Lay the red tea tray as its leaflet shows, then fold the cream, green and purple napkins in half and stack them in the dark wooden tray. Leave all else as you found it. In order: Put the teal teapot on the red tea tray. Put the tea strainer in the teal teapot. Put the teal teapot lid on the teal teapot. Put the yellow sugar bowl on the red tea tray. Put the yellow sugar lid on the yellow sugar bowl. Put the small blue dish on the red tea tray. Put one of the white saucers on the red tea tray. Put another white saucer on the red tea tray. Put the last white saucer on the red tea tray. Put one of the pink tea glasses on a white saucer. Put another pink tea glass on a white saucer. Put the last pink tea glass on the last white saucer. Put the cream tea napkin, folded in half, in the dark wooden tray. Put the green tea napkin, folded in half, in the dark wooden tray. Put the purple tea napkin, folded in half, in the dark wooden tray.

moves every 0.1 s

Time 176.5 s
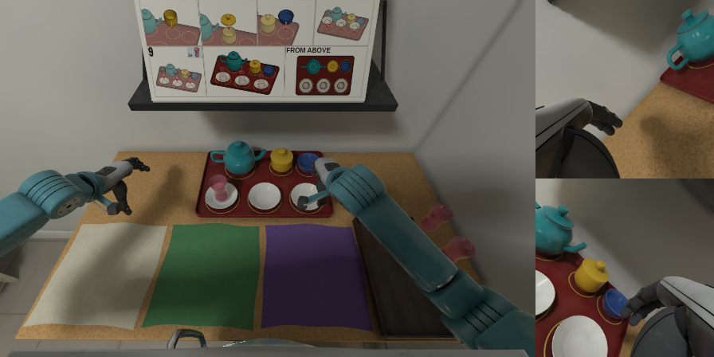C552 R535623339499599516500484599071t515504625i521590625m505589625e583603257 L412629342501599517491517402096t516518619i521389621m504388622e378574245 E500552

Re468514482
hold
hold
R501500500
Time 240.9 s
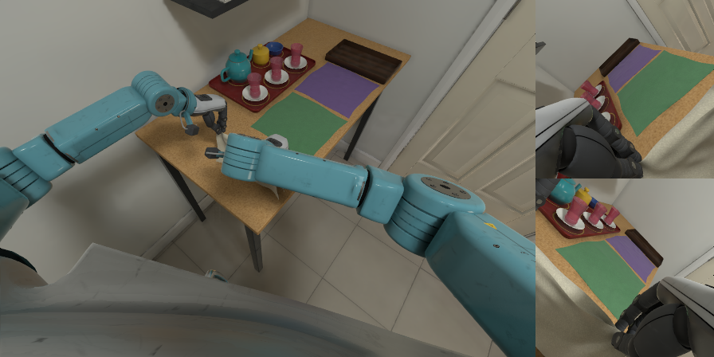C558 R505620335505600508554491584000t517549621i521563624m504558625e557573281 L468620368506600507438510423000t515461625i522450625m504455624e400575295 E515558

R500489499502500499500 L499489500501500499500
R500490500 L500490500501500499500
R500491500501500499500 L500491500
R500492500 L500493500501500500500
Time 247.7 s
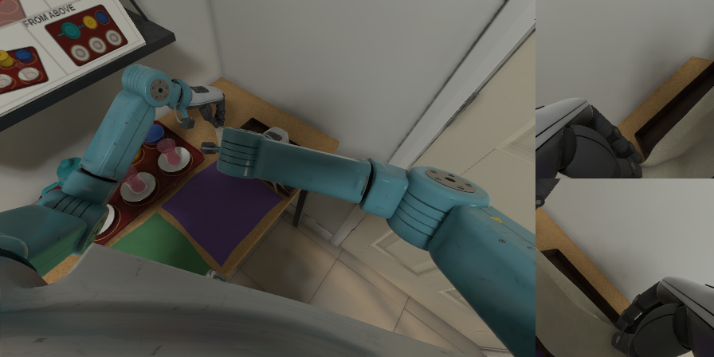C558 R505614335506599511553487584000t517549621i521563624m504558625e558571283 L468614369508599510438512423000t514461625i522451625m504455624e417593287 E515558

hold
hold
hold
hold
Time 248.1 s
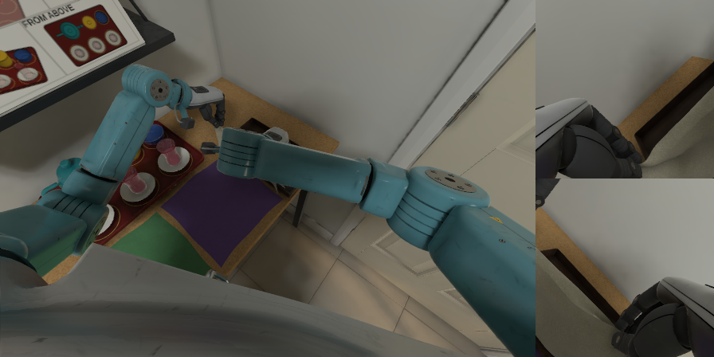C558 R505615335506599511553487584000t517549621i521563624m504558625e557571283 L468614369508599510438512423000t514461625i522451625m504455624e416593287 E515558

hold
hold
hold
hold
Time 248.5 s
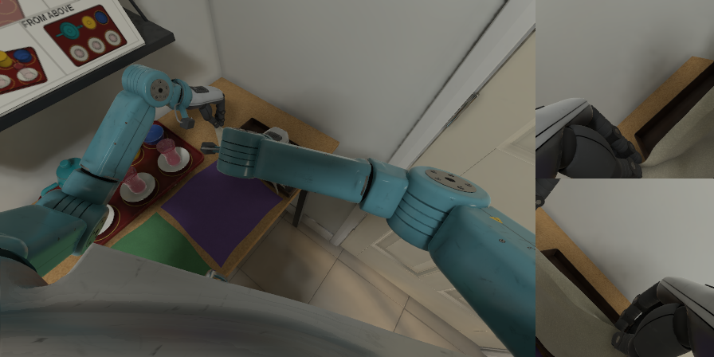C558 R505615335506599511553487584000t517549621i521563624m504558625e557571283 L468614369508599510438512423000t514461625i522451625m504455624e416593287 E515558

R502503501 L502503501
R504506502 L505506502
R506509503 L507508503501499500500
R506510503 L508509504501499499500
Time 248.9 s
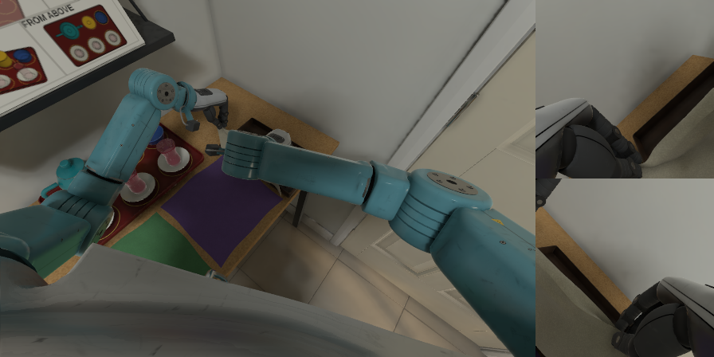C558 R507617336506599511553487584000t517549621i521563624m504558625e558571282 L470617370508599510438513422000t514461625i522451625m504455624e418594287 E515558

R507510504499500500500 L508510505
R508510505 L508510506
R508510506 L508510507501499500500
R507510507 L508509507
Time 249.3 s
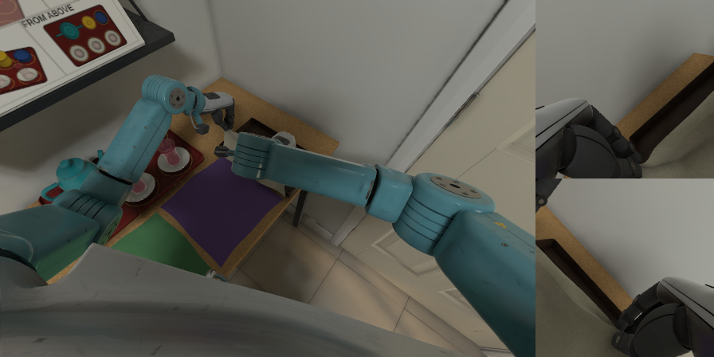C558 R510622338506599510553488584000t517549621i521563624m504558625e560573282 L473622372508599511439514422000t514461625i522451625m504456624e421595288 E515558

R507509507499500501500 L508509508
R507508508 L507509509
R507508509 L507508509
R507508509499500500500 L508508509
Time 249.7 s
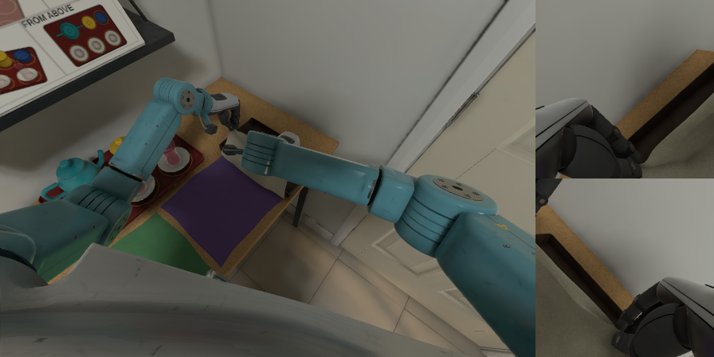C558 R513626342506599509553490584000t517549621i521563624m504558625e561573281 L477625376508599511439514422000t514461625i522451625m504456624e425594290 E515558

R507508508499500501500 L508508509
R507508508499500501500 L507508509
R508508509 L507508509
R507508509499500501500 L508509508
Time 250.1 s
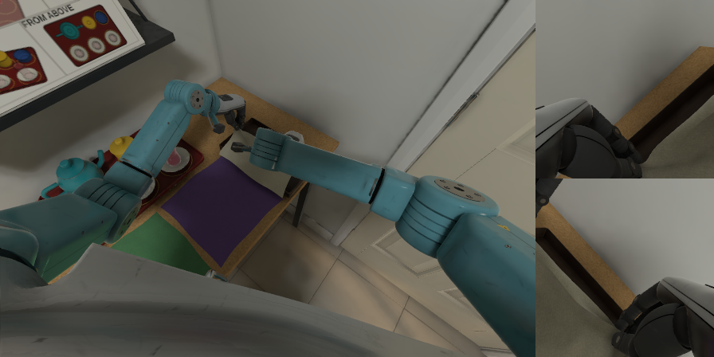C558 R516629345505600507554491584000t517549621i521563624m504558625e562574281 L480629379508599511439514422000t514461625i522451625m504456624e429594293 E515558

R507508508499500501500 L508508509
R507509508499500501500 L507508509
R507509509499500501500 L507508509
R507508509499500501500 L507509509
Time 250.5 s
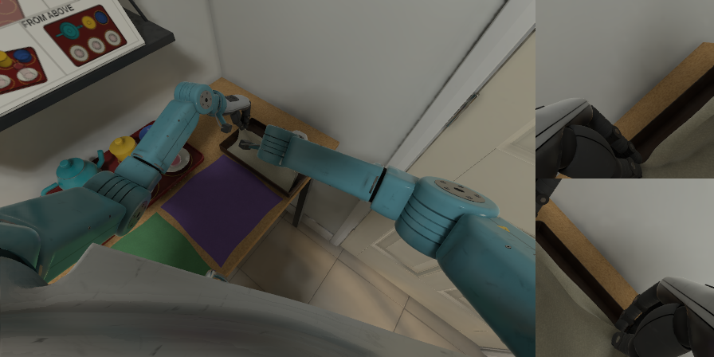C558 R519633349503600505554494584000t517549621i521563624m504558625e562574281 L483633384508599511439514422000t514461625i522451625m504456624e433592295 E515558

R507508508499500501500 L508508509
R507508508499500501500 L508508509
R507509508499500501500 L507509509
R506509508e497497502 L507509508
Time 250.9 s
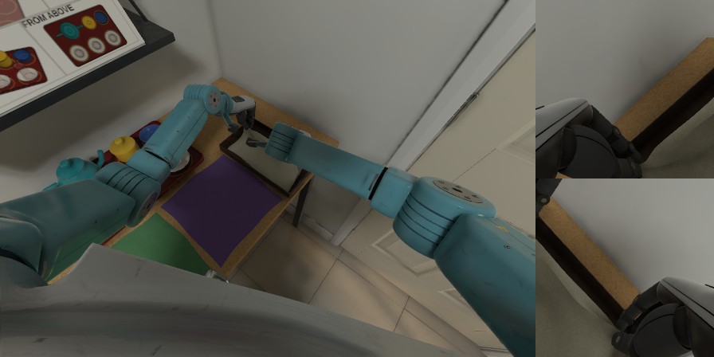C558 R522637353502600503554496584000t517549621i521563624m504558625e561574281 L487637388508599511439514422000t514461625i522451625m504456624e438590299 E515558

R506509508499500500500 L507509508
R506508507499500501500 L506509508
R505508507499500501500 L506509507
R505508506499500501500 L505508506
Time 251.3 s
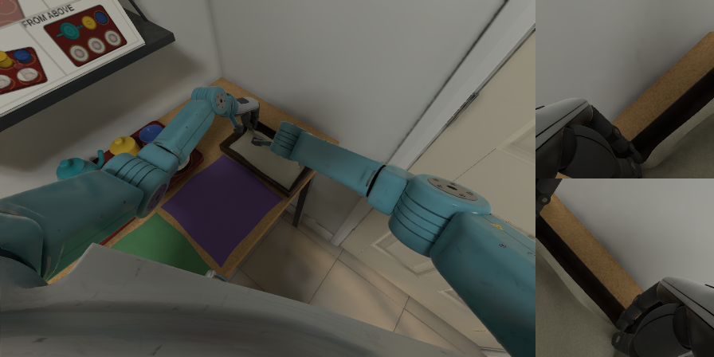C558 R525640356501600501554498584000t517549621i521563624m504558625e559573281 L489640391508599511439514422000t514461625i522451625m504456624e443588302 E515558

R504507505 L505507506
R504507505 L504507505
R503506504499500500500 L503506504
R503505503 L503505503
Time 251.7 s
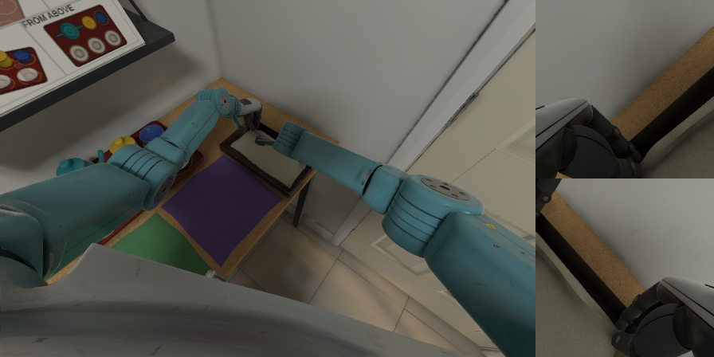C558 R526643358500600500554500584000t517549621i521563624m504558625e557573281 L491643393508599511439514422000t514461625i522451625m504456624e446585304 E515558

L502503502
hold
hold
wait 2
R501500502t500504499 L499500500
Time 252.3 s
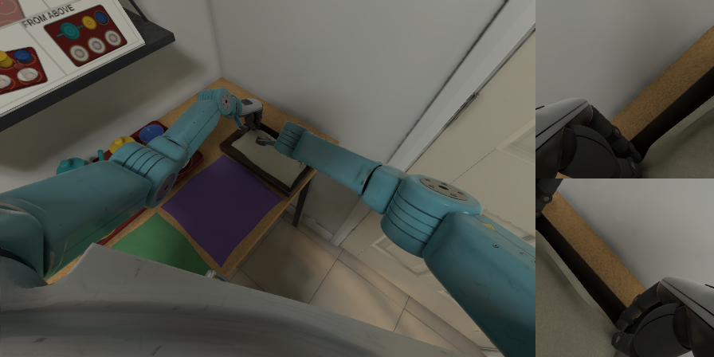C558 R527644358501600500554500584000t517549621i521563624m504558625e556573281 L491644393508599511439514422000t514461625i522451625m504455624e447584305 E515558

R502500503t499499500i500498500m501499499 L499499499t505465483i497521489m501507495
R502499503t499488502i500500501m501504500 L498499498t502486494i499503497m500495499
R503499503t499484503i500498501m500503501 L498498497t501496499i499498500m500493501
R502499503t499481502i500503501m500508501 L498497498t501504499i500492500m501488502
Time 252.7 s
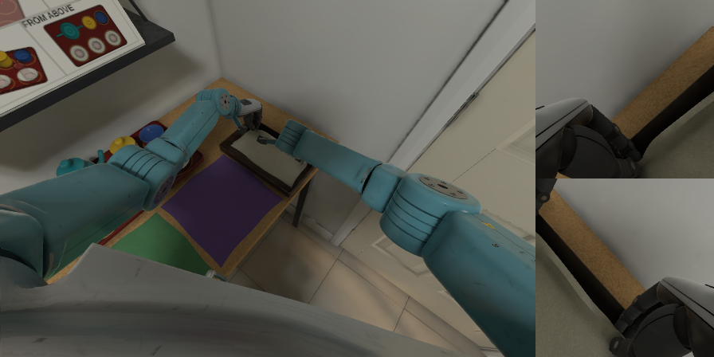C558 R527644359500600500554500584003t516543622i521563625m504559624e556573281 L491643393508599511439514422000t514460625i521449625m503452623e446585304 E515558

R502499503t499488501m500509501 L499498499t501512499i499487499m501483501
R502498502m500509501 L499498499t501514499i499485498m501482500
R502496502m500507501 L500497500t500509500i500491500m500491500
R502495502 L500496500t500502501i500498501m500499501
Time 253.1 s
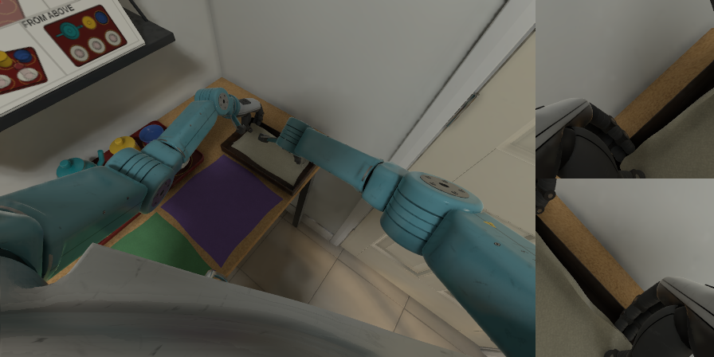C558 R528642360501600500554500584023t515528624i521565625m504567625e556572282 L490642392508599511439514422024t515472624i520434624m505433625e445586303 E515558

R501494502t500499500i500501500m499504501 L500494500t500498500i501497501m500499500
R501492502m500499500 L500492500t500500501i500501500m500501500
R502490502t500496500i500504500m500500499 L500490500t500503500i500498500m500498500
R502489502 L500489500t500506500i500497500m500497500
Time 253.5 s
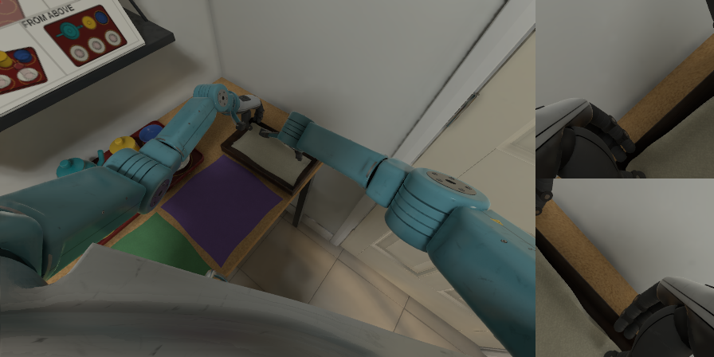C558 R529639361501600500554500584026t515527624i521567625m504569625e558571283 L490638392508599511439514422024t515472625i521433625m504433625e444586303 E515558

R501489501m500501500 L500489500t500503500i500498500m500498500
R500488500t500494500i500505500m500505500 L500488500t500507500i500494500m500494500
R500488499 L500489500
R500492499m500503500 L500494500
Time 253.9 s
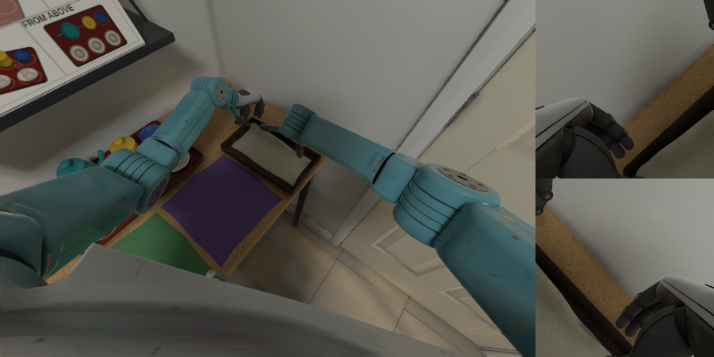C558 R529634361501600500554499584037t515521624i521573625m504573625e560570283 L490634392508599511439514422036t515479625i521427625m504427625e443586303 E515558

hold
hold
hold
B499500500
B495502500
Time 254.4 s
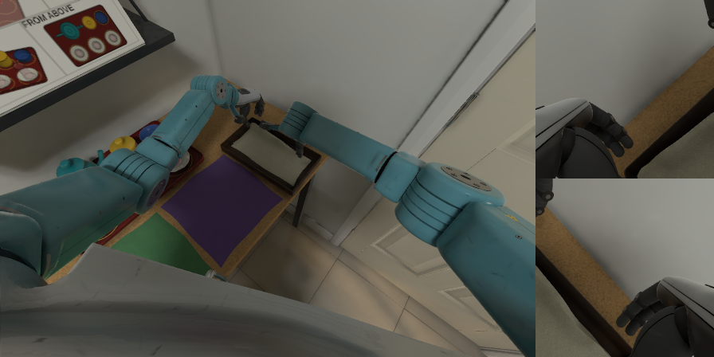C558 R529633361501600500554500584039t515519624i521574625m504574625e561570283 L490633392508599511439514422039t515480624i521426625m504426625e443586303 E515558

B487505500
B477508500
B468511500
B460514500
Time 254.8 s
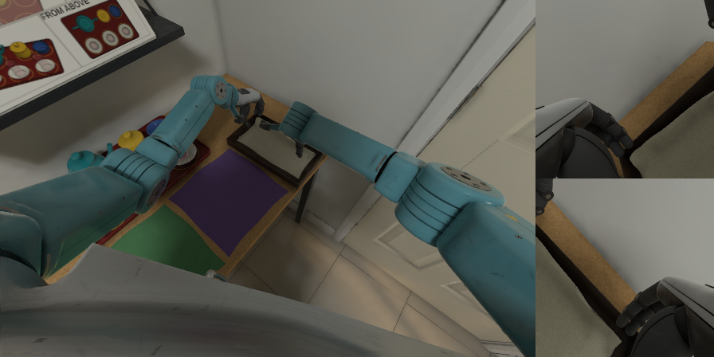C558 R529633361500600500554500584039t515519624i521574625m504574625e561570283 L490633392508599511439514422039t515480624i521426625m504426625e442586303 E515558

B453517499
B448519499
R499499499 B443520500
B440521500
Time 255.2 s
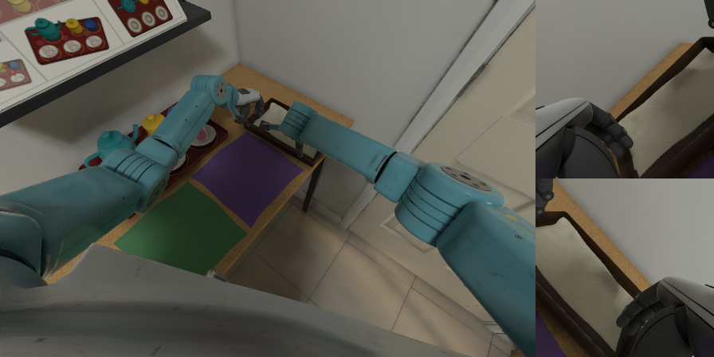C558 R529633361501600500554500584039t515519624i521574625m504574625e559570280 L490633392508599511439514422039t515480624i521426625m504426625e441586300 E515558

B439522500
B439522500
B439521499
B442520499
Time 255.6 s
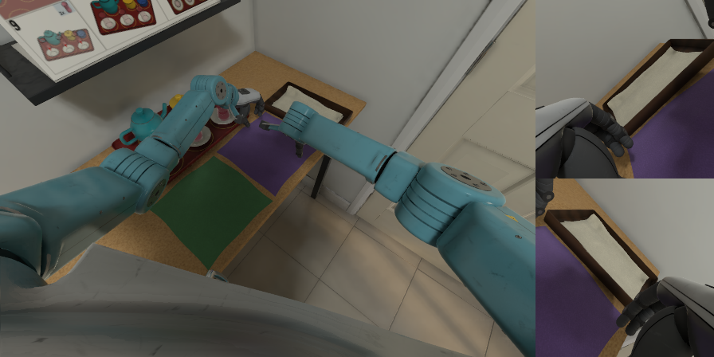C558 R529633361501600500554500584039t515519624i521574625m504574625e559570280 L490633392508599511439514422039t515480624i521426625m504426625e441586300 E515558

B446519500
B452517500
B458515500
B466512500
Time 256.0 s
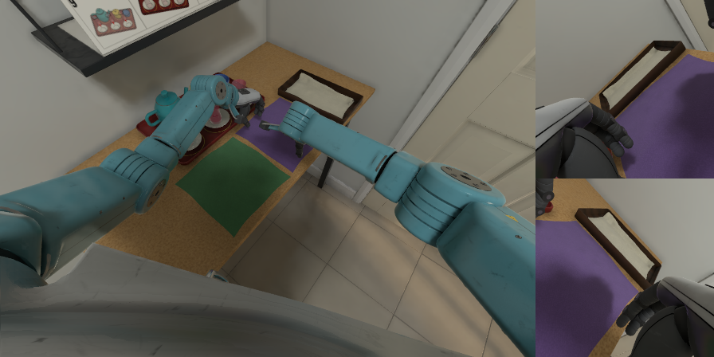C558 R529633361501600500554499584039t515519624i521574625m504574625e560570282 L490633392508599511439514422039t515480624i521426625m504426625e442586302 E515558

B474509500
B483506500
B492503500
hold
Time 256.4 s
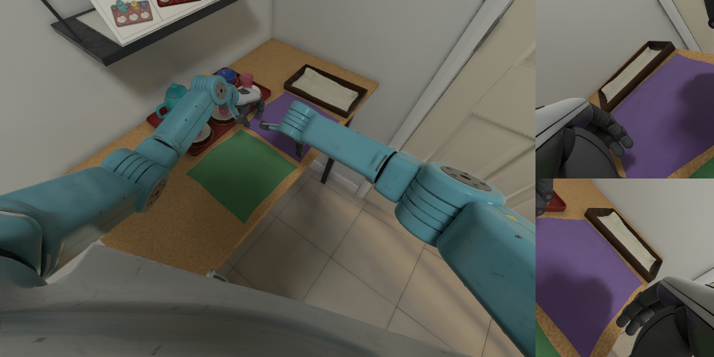C558 R529633361501600500554499584039t515519624i521574625m504574625e561570284 L490633392508599511439514422039t515480624i521426625m504426625e443586303 E515558

hold
hold
hold
R494501495 L495501495
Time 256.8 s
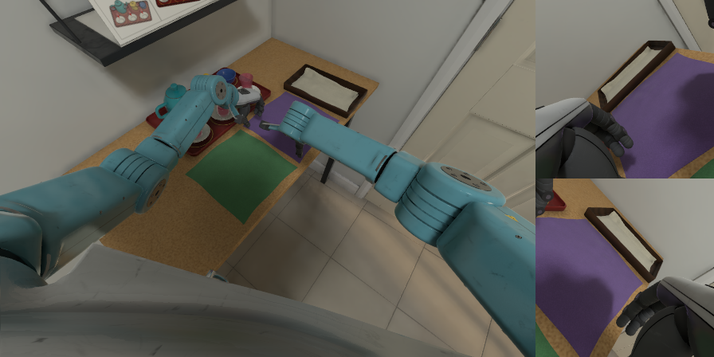C558 R529633361501600500554500584039t515519624i521574625m504574625e561570283 L490633392508599511439514422039t515480624i521426625m504426625e443586303 E515558

R489502491e499497501 L490502492499500501500
R484503487e498498501 L485503488498500501500
R482503486e496502499 L483503486498501501500
R479504483 L480505484498501502500
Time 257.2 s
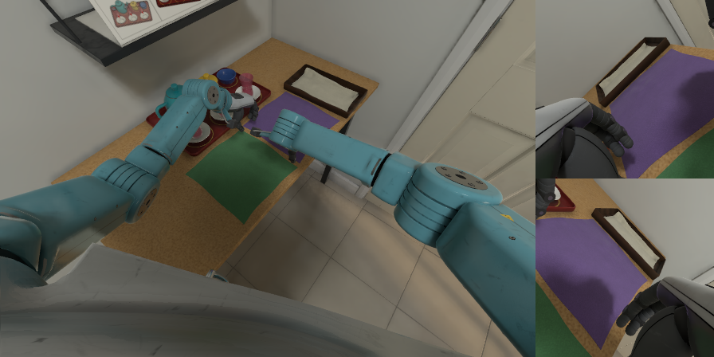C558 R523634356501600500554499584039t515519624i521574625m504574625e560570283 L484634387507599509439511422039t515480624i521426625m504426625e437589299 E515558

R477504482 L478504483497501502500
R476505481500501500500 L477504481497501502500
R476504480 L477504481497500502500
R476505480 L478505482497500502500
